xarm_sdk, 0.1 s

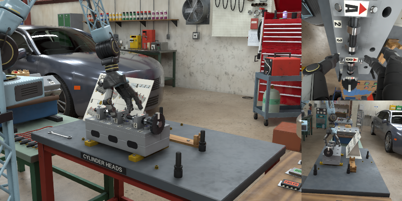R 415 -330 176, -5 -26 -96, 97 -26 2, 67, tips 0 -47 176, 30 94 176, 0 44 178, -30 94 176. Camera -809 -1011 524, 89 39 -21, 40 -92 0
arm.set_servo_cartesian([414.6, -330.1, 175.6, 179.0, 15.2, 74.7])
arm.set_gripper_position(375)
arm.move_thumb(0.0, -46.6, 175.6)
arm.move_index(30.3, 94.4, 176.1)
arm.move_middle(0.0, 43.9, 178.1)
arm.move_ring(-30.3, 94.2, 176.3)

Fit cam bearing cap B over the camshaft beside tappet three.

arm.set_servo_cartesian([414.7, -330.1, 177.4, 179.0, 15.1, 74.7])
arm.set_gripper_position(380)
arm.move_thumb(0.0, -46.8, 175.3)
arm.move_index(30.3, 94.3, 176.8)
arm.move_middle(0.0, 43.9, 178.3)
